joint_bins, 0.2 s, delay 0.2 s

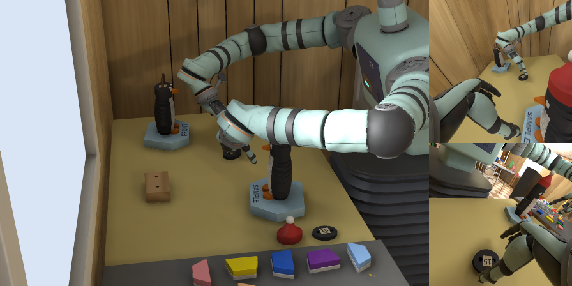R joints 82 45 -65 82 149 -100 -30, 482 -82 58, -24 -12 -96, -43 90 0, 50, tips 13 -4 104, 13 82 105, 6 36 62. L joints 84 85 -71 105 152 -61 -1, 490 198 151, -39 -32 -87, -64 77 0, 44, tips 13 0 104, 13 -77 105, 5 -36 62. Torso joints 151. Base. Camera 625 1424 805, -6 -89 -45, -100 8 -2

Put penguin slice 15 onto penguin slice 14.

119 142 130 146 109 165 160 158 128 128 128 128 128 128 128 128 128 128 128 128 128 128 128 128 140 128 128 128 128 128 128 128 128 128 128 128 128 128
